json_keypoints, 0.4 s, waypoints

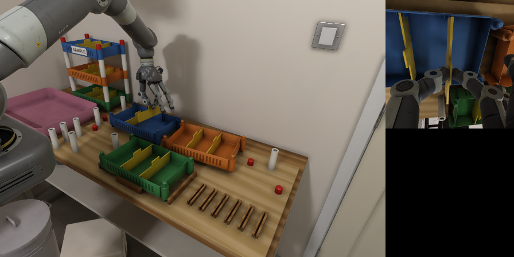R 712 126 957, -9 -12 -99, 0 -99 12, 0, tips 0 -12 176, 30 96 176, 0 11 178, -30 95 176. Camera -60 -571 1422, 74 45 -50, 53 -85 3
{"arm": {"points": [723.5, 140.8, 1075.3, 712.5, 135.9, 955.5, 712.5, 116.1, 958.0], "thumb": [0.0, -11.9, 175.9], "index": [30.3, 95.7, 175.8], "middle": [0.0, 10.8, 177.7], "ring": [-30.3, 94.8, 176.0]}}

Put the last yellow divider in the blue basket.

{"arm": {"points": [724.0, 140.2, 1064.5, 713.2, 135.3, 944.7, 713.2, 115.4, 947.2], "thumb": [0.0, -6.6, 173.4], "index": [30.3, 96.4, 175.5], "middle": [0.0, 2.2, 174.1], "ring": [-30.3, 94.7, 176.0]}}
